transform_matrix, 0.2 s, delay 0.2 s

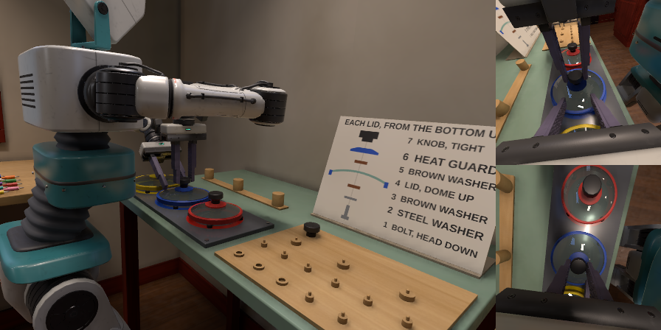R 305 -43 75, 1 0 -100, -100 5 -1, 38. L 310 17 45, -5 -77 -64, -100 6 0, 60. Base. Camera -190 -850 308, 67 71 -19, 73 -68 4
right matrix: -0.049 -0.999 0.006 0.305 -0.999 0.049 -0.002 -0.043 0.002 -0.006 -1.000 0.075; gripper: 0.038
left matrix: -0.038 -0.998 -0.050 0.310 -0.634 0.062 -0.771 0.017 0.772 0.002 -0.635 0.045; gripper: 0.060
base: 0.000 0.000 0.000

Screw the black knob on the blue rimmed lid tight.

right matrix: -0.678 -0.735 0.004 0.306 -0.735 0.678 -0.005 -0.043 0.002 -0.006 -1.000 0.075; gripper: 0.028
left matrix: -0.042 -0.998 -0.048 0.309 -0.642 0.063 -0.764 0.018 0.765 -0.001 -0.644 0.040
